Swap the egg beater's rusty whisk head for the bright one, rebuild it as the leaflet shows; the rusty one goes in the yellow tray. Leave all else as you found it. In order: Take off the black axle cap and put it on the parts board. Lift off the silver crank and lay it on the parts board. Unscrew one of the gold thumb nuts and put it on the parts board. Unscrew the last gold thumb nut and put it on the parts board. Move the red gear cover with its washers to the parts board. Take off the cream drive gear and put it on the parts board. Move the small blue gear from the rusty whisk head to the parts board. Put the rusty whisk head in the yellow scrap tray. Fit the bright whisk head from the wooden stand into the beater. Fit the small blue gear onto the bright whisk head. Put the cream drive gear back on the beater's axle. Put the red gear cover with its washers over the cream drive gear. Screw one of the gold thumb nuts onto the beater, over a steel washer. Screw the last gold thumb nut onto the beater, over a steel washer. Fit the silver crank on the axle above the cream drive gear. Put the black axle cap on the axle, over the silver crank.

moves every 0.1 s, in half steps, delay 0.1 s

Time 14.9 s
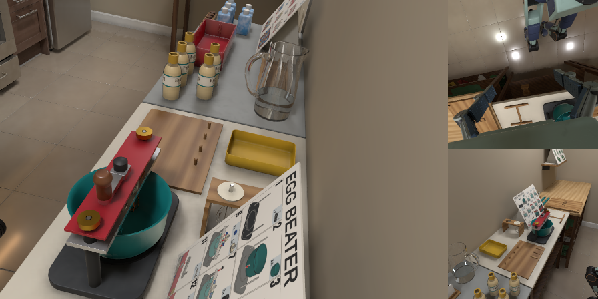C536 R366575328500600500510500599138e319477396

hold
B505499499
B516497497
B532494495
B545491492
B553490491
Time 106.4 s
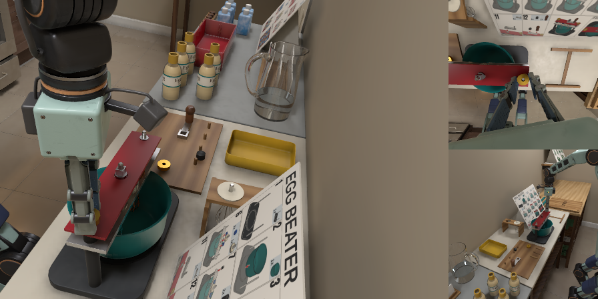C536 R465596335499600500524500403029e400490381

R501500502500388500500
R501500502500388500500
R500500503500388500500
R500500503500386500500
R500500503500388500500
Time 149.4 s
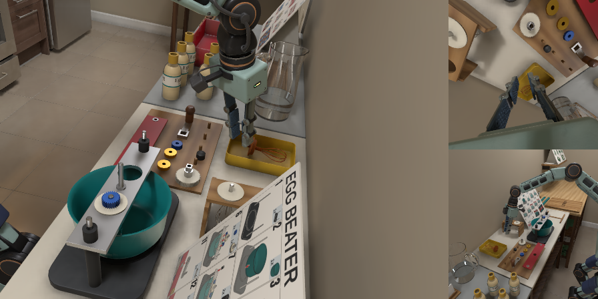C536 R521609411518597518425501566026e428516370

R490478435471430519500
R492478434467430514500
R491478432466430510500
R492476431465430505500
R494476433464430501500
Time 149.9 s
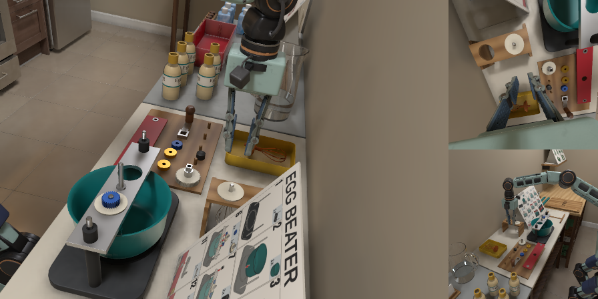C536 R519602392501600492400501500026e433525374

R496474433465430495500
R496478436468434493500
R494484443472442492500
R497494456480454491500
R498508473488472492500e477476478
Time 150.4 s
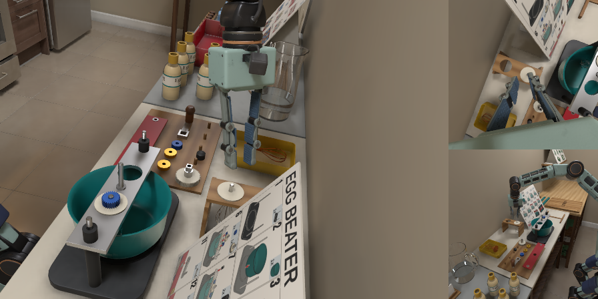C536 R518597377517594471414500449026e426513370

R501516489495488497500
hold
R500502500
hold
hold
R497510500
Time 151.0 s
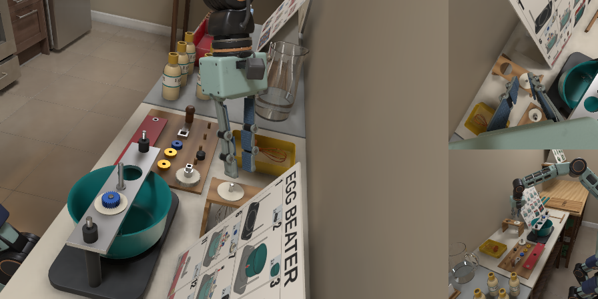C536 R518599375522593470419500441026e422510367

R493524501
R492538499
R490542500
R496538501
R498528501
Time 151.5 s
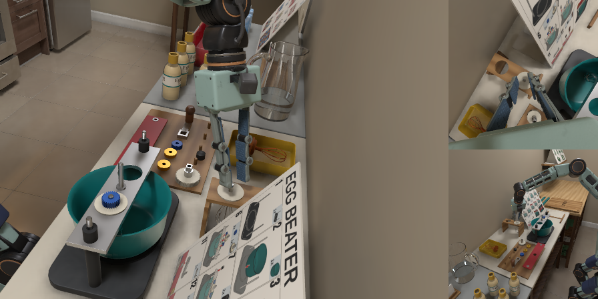C536 R516607375522593470419500442026e423512367

R500516500
hold
hold
R500500500500500500474
hold
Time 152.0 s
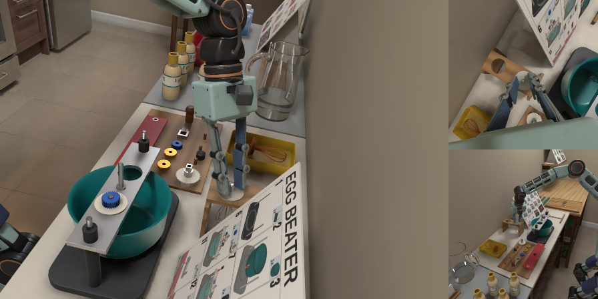C536 R516610375522593470419500442026e424512367

hold
hold
hold
hold
hold
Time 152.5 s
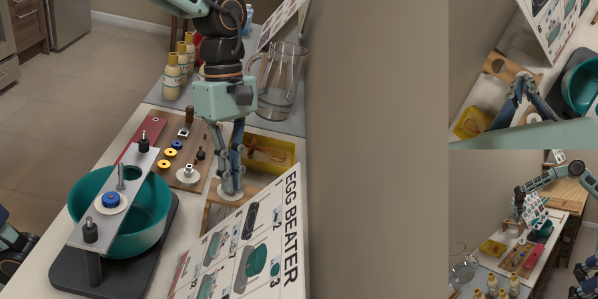C536 R516610375522593470419500442007e424512367

hold
R500488500
R500472500
R500446500
R500426500
R500406500
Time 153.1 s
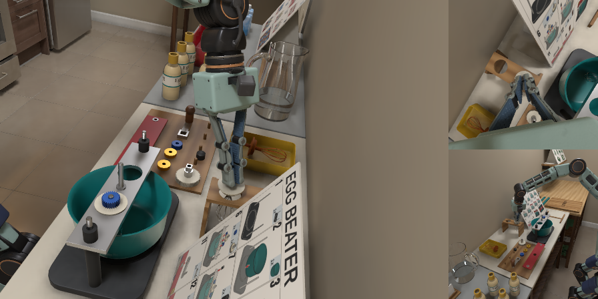C536 R516602375522593470419500442006e421509368

R496398501
R482406500
R463422497
R434448495e439448489
R409468497
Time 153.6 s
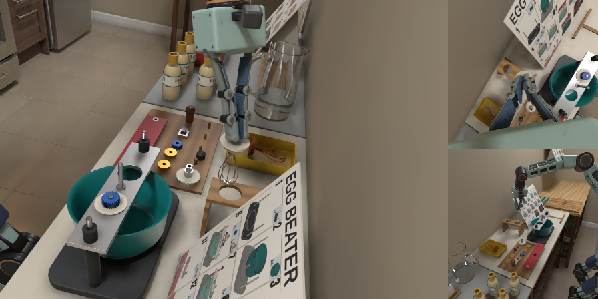C536 R511578374523593470419501441006e410498367

R396478493
R394480494
R394482494
R398484496
R414496496
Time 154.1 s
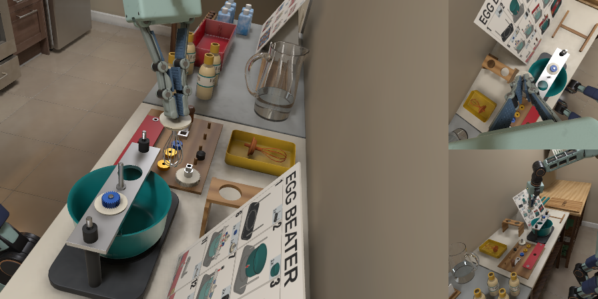C536 R485573373523592469419501441006e388485370

R436510498
R466522500
R487528500
R497520500501500502500
hold
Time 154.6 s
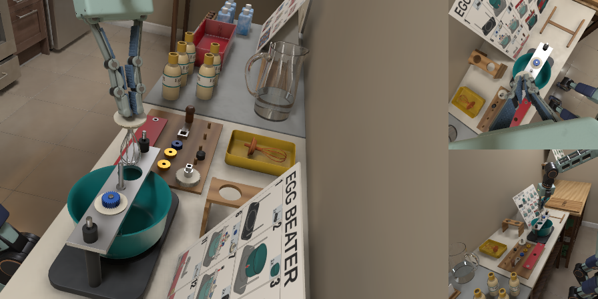C536 R471576372522592469419500442006e375480375

hold
R500500500
hold
R500508500
R500514500
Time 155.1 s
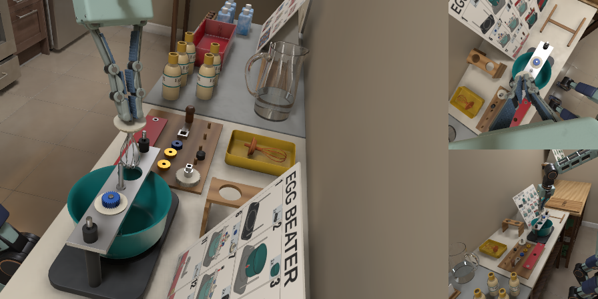C536 R471577372522593470419500441006e376480375

R500514500
R500514503
R500522503
R500532500
R500544497
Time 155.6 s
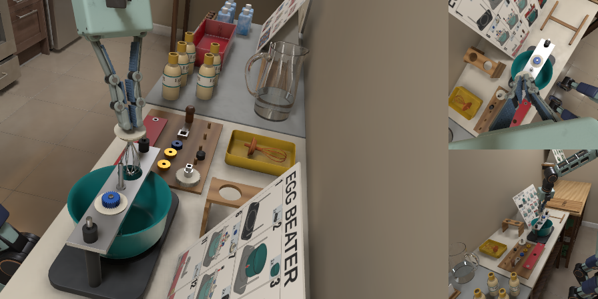C536 R471582373522593469419500442006e377480374

R502554499
R500558500
R500556500
R500546500
R500536500
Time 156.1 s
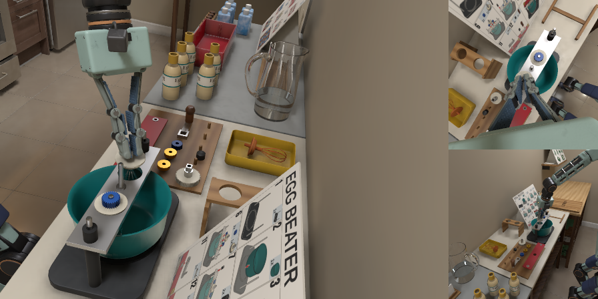C536 R471598372522593470419500442006e386484370

R500520500
hold
hold
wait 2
R498500501
R498508501
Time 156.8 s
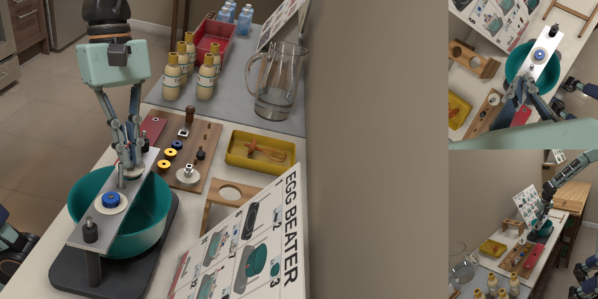C536 R471600372522593470419500441006e387484370

R498514501
R500518500
R500516500e512506490
R500510500
hold
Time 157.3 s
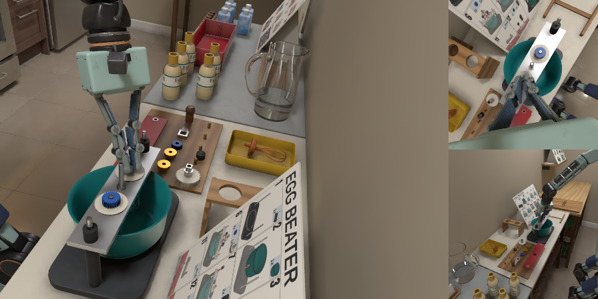C536 R471603373522593470419500441006e390485369

hold
R500504500
R500500500500500500516
hold
hold
hold
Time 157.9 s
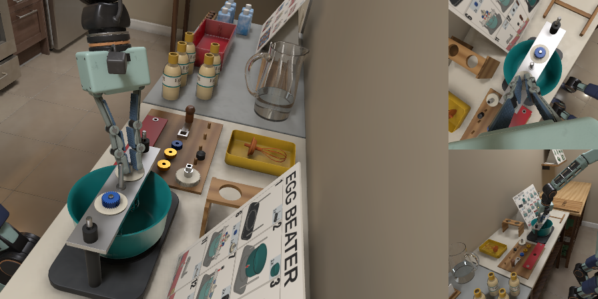C536 R470603373522593469419500441016e389485369

R502498499
R502486499
R500470500
R499444506
R502430512501504502519
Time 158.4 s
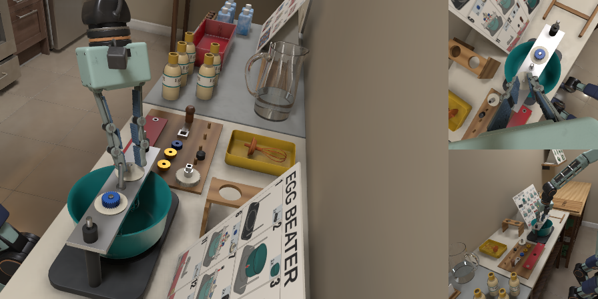C536 R471600372522593469419500441023e387484369

R507440533505512503500
R516464560508518506500
R524490582511524507500
R529506598514530507500
R527516602514532507500
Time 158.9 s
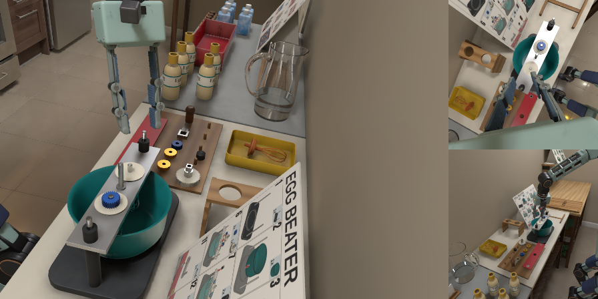C536 R474588384516595472412500452042e389485372

R526522600515532506500
R526534598515532503500
R524548589515532503500
R524562582517532502500
R520572574517530502500
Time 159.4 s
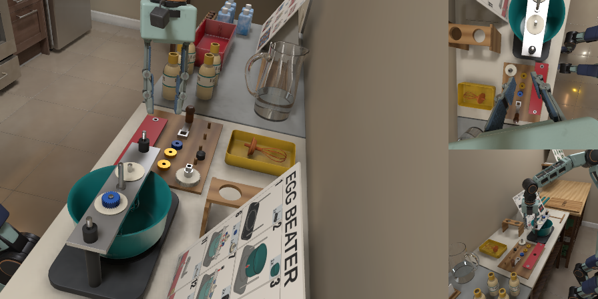C536 R480596411503598482402500481042e410496377

R519578570517530499500
R518580566516530497500e544544513
R516580557516528497500
R514576545513522497500
R509558529507512496500
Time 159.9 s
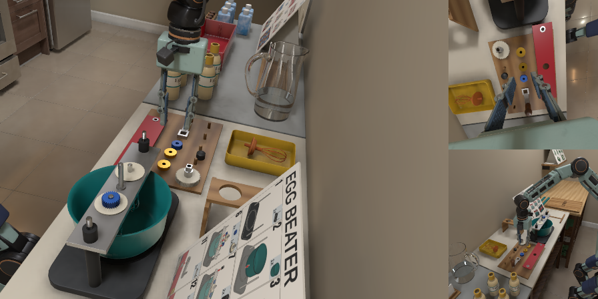C536 R486618430499600497401499512042e425511383

R503538513503506497500
R500518503
R500506500502500499500
hold
hold
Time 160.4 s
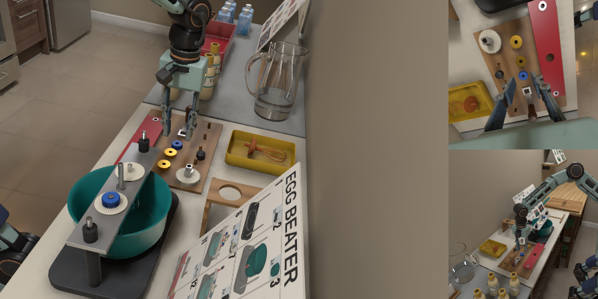C536 R486626433500600500401500516042e427513384

R500506500
R501516502
R501526502
R501532502
R500528500
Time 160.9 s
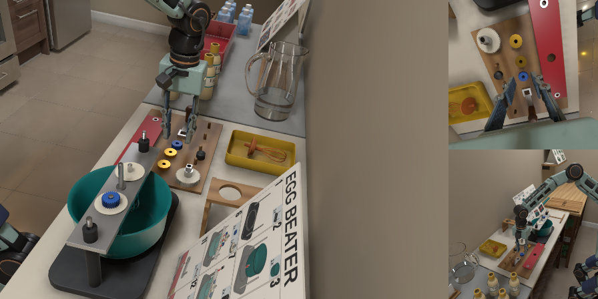C536 R486630434500600500401500516042e428516385

R500520500
R500510500
hold
hold
R500500500500500500460
R500500500500500500460
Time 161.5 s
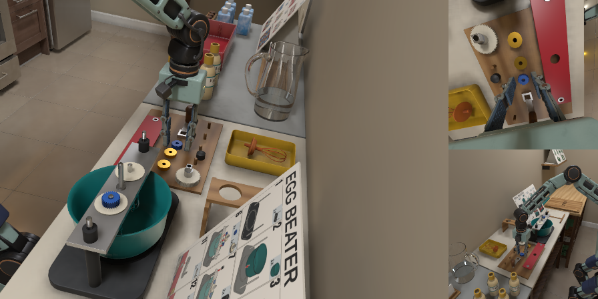C536 R486633434500600500401500516042e429517385

R500500500500500500460
hold
hold
hold
hold
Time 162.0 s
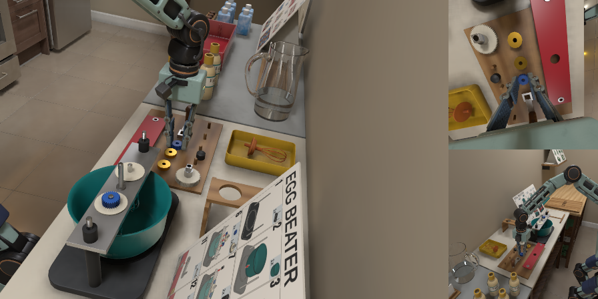C536 R486633434500600500401500516024e429517385

hold
R500486500
R500468497
R497442487
R493424472
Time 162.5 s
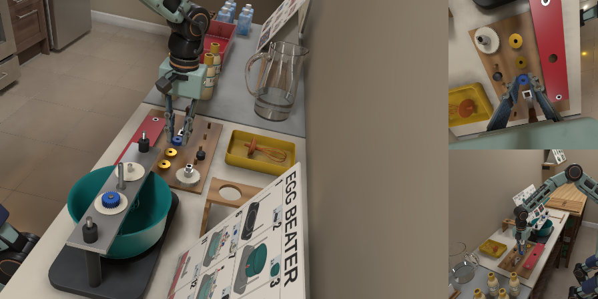C536 R486627433500600500401500516024e427513384

R488418451
R483420436
R483420429
R481422430
R481426430e450464461
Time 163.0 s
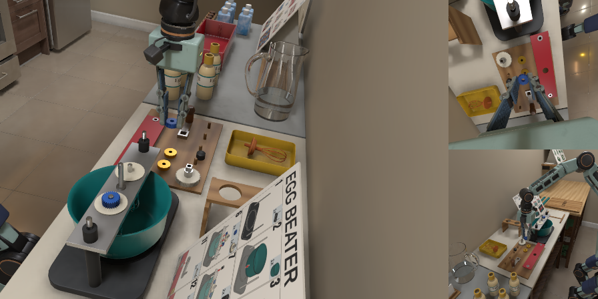C536 R482605416501600500401501516024e413499374

R482428424
R478438414
R477452410
R476470403
R475484398
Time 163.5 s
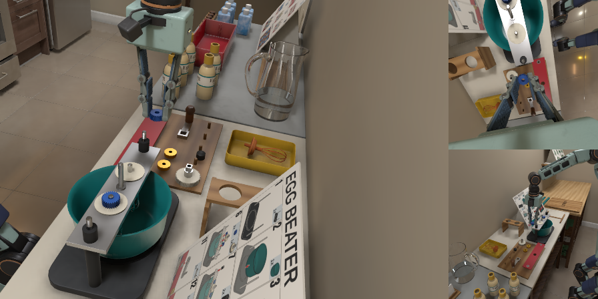C536 R477590396501600500401501516024e401492366

R475498404
R478508414
R486520442
R494524474
R498516491
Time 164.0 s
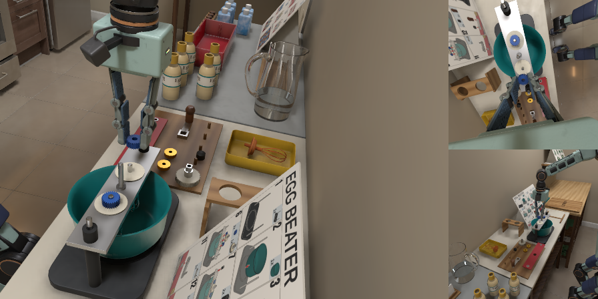C536 R472592375500600500401500516024e392488360

R502504499500500500500
R500500500
hold
R500502500
R499508496
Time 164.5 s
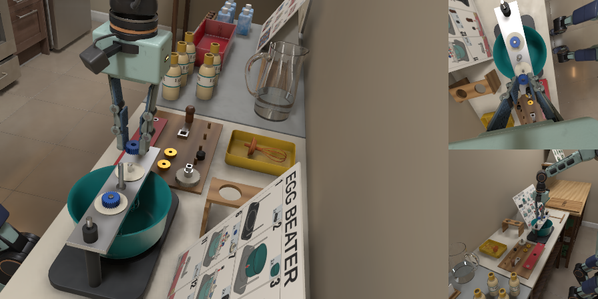C536 R472593374500600500401500516024e392489360

R496518493
R495522488
R495522488
R498516494
R499514498
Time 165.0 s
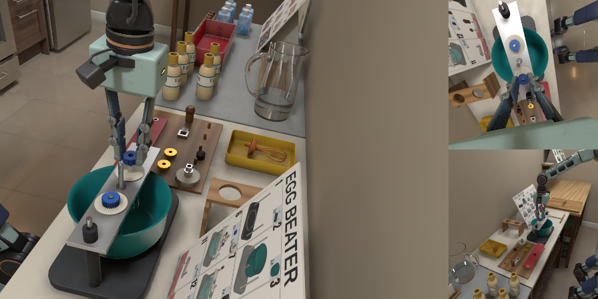C536 R471598372500600500401500516024e393489359

R500516500
R500522500
R501522502
R500520503
R500512500
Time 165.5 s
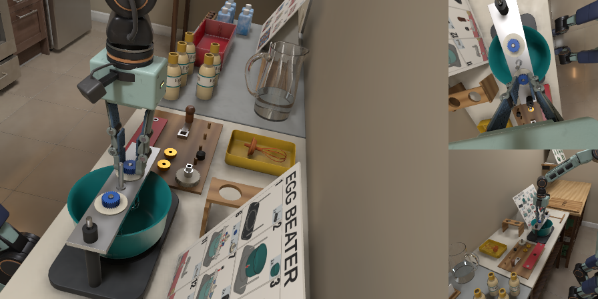C536 R471603372500600500401500516024e395491358

R500508500
R500508500
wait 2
R500504500
R500502500500500500516
hold
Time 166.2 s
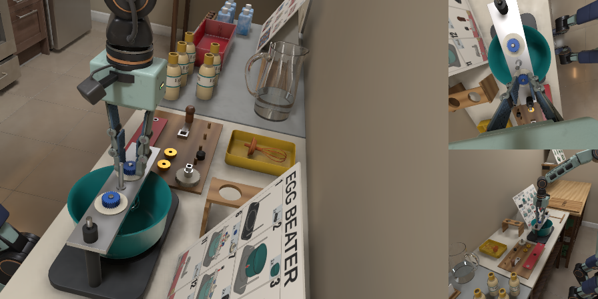C536 R471603372500600500401500516024e395491358

hold
hold
R499496498
R500486500
R500470500
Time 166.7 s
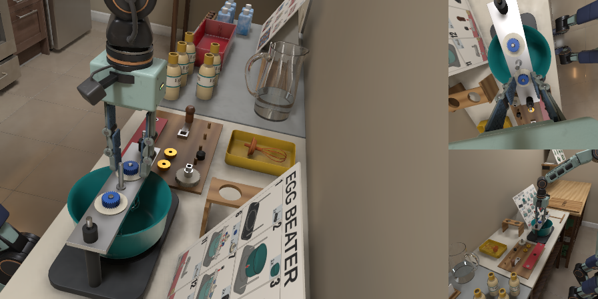C536 R471603372500600500401500516040e395491358

R503444503
R506428511500500500490
R523440531
R539464551e532514504
R555490569
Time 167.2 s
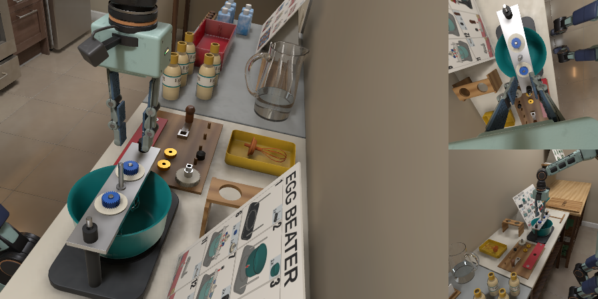C536 R474589377501600500401501516030e394489361

R561504580
R563510585
R563512583
R557524575
R548542561
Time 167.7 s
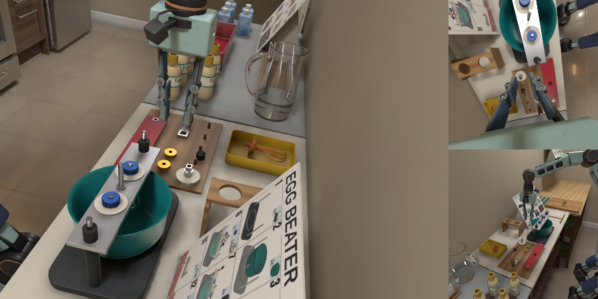C536 R491590398500600500401500516030e413500367

R529568538
R514590517
R503598503
R500590500
R499568498
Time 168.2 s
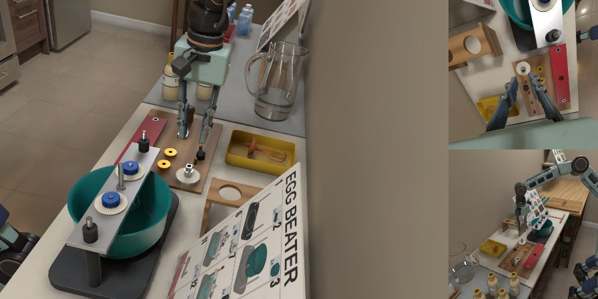C536 R496611405500600500401500516030e423510370

R500544497
R499518498
R500506500
hold
hold
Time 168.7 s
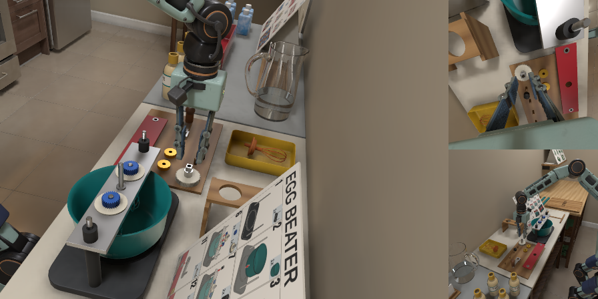C536 R496619405500600500401500516030e424512370

R500506500
R500514503
R500526503
R500534503
R500530500
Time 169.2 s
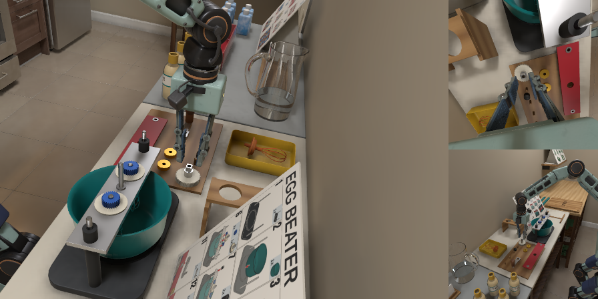C536 R496623405500600500401500516030e426514370

R500520500
R500510500
hold
hold
R500498500500500500470
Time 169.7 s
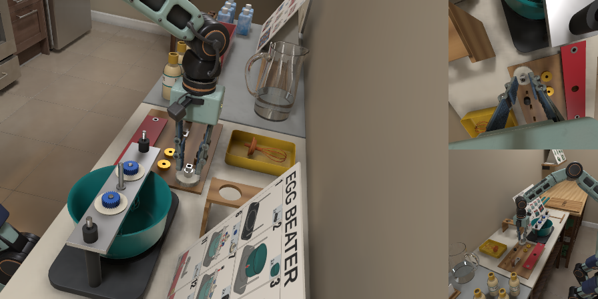C536 R496627405500600500401500516030e427515370

hold
hold
hold
hold
hold
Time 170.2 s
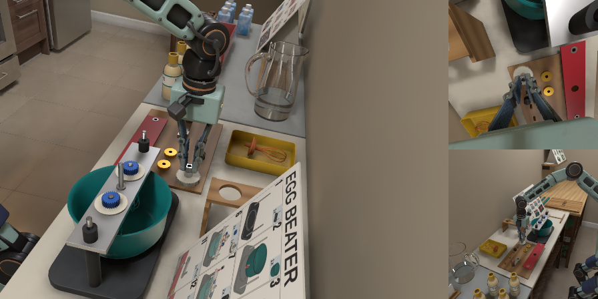C536 R496627405500600500401500516013e427515370

hold
hold
R500486500
R500466500
R498436501e482478494
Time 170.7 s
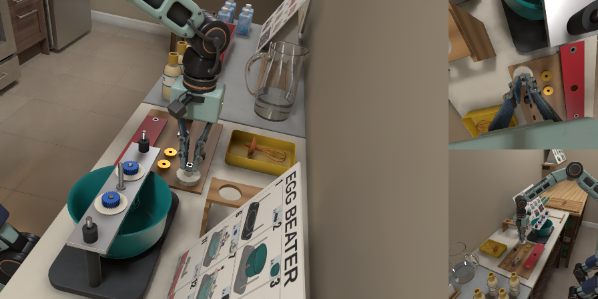C536 R496623405500600500401500516012e426513370

R498414501
R500398500
R500390500
R499390498
R496394495
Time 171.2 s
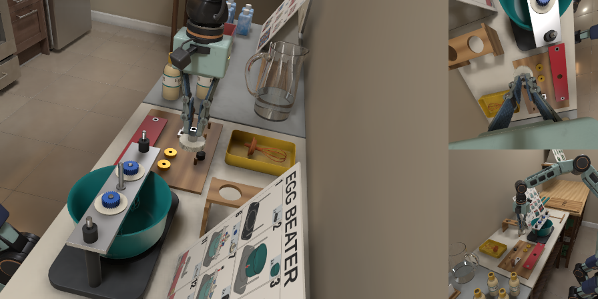C536 R496600405501600500401501516012e419506370

R485410479
R471430456
R457456429
R445476415
R439484408
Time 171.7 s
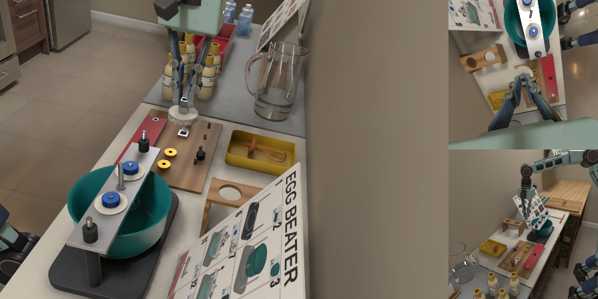C536 R489581394501600500401501516012e408496367

R441486406e433466470
R444488411
R451492422500500503500
R463500443
R479508468
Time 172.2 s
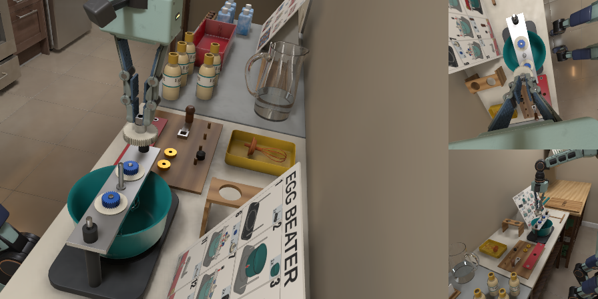C536 R473578370501600501401501516012e388486360

R491508486
hold
R500500500
hold
R500502497
R495504488
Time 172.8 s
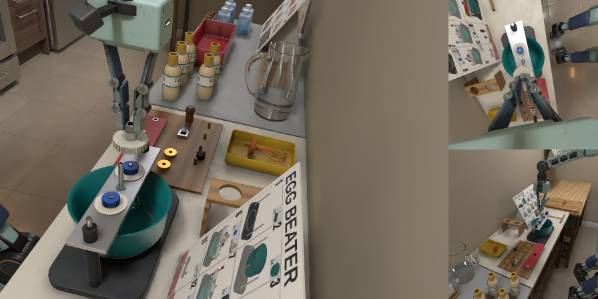C536 R472579368500600500401500516012e388486360

R491510476
R487512472
R487512472
R492510484
R498510494
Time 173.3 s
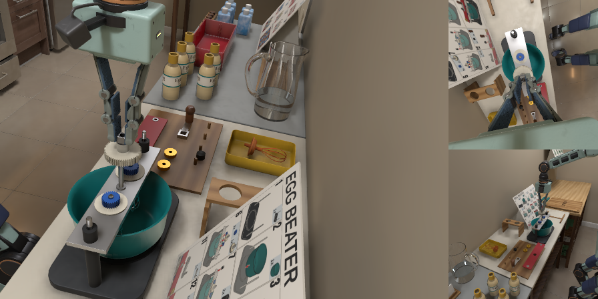C536 R470582363500600500401500516012e386486359

R500512500
R500514500
R500514500
R500512500
R500508500
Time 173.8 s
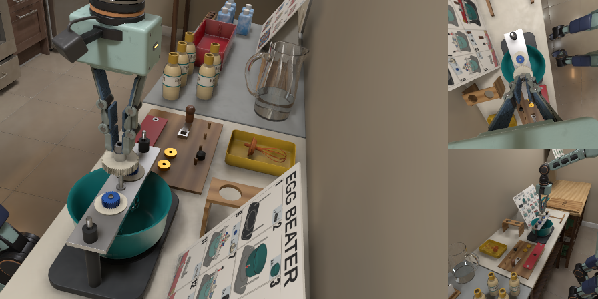C536 R470585362500600500401500516012e386486358

hold
hold
hold
R500522500497500500500
R500542500496500501500
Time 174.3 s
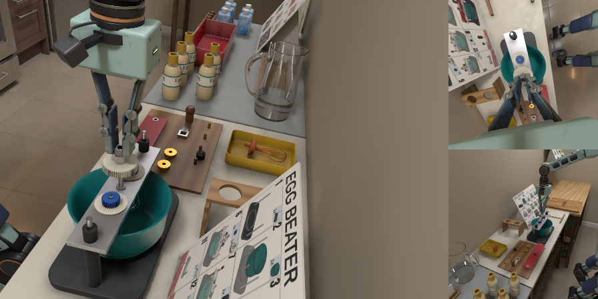C536 R470588362500600499401500516012e387487358

R500544500
R502532499
R500522500502500499500
R500516500
R500508500502500499500
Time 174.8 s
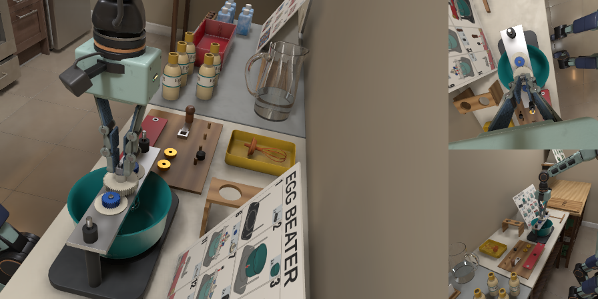C536 R470596362500600499401500516012e390489356

hold
hold
R500500500500500500515
hold
hold
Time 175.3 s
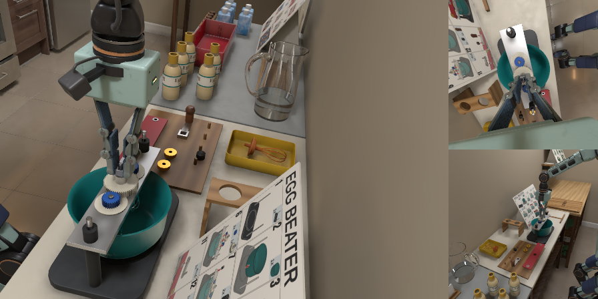C536 R470597362500600499401500516016e390489356

hold
hold
hold
R500492500
R500480500
R499466508500500500540
